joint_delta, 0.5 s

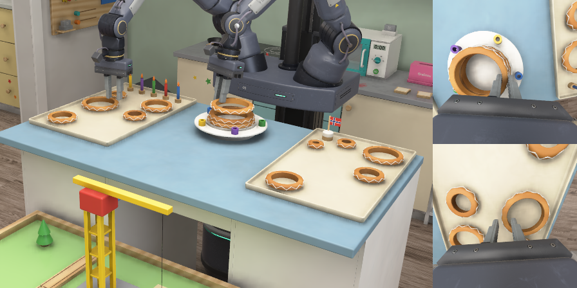R joints 18 42 2 81 -26 54 -12, 527 -363 52, -1 0 -100, 17 -98 0, 27. L joints -38 44 -7 102 -25 37 33, 445 -23 93, 17 -6 -98, -31 -95 0, 14. Torso joints 461. Base. Camera 2039 864 704, -81 -45 -39, -50 86 5

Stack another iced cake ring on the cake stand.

L500502500500500498501495 B500500500
